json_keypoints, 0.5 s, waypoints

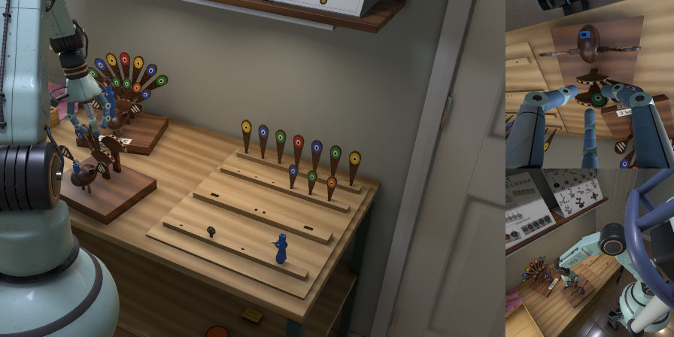R 422 254 192, 2 -19 -98, 63 77 -13, 41, tips 0 -29 147, 25 14 146, -25 15 147. Base. Camera -496 -694 919, 74 38 -56, 47 -88 3
{"arm": {"points": [419.2, 276.2, 310.1, 402.3, 230.3, 196.2, 440.8, 277.5, 188.1], "thumb": [0.0, -28.9, 146.6], "index": [24.6, 14.0, 146.2], "middle": [-25.1, 14.6, 147.0]}, "base": [0.0, 0.0, 0.000]}

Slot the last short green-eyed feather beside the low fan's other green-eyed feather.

{"arm": {"points": [436.1, 217.0, 354.3, 418.9, 170.9, 240.6, 457.5, 218.2, 232.2], "thumb": [0.0, -29.2, 146.7], "index": [24.6, 14.1, 146.2], "middle": [-25.8, 15.2, 146.3]}, "base": [-0.1, 0.0, 0.000]}
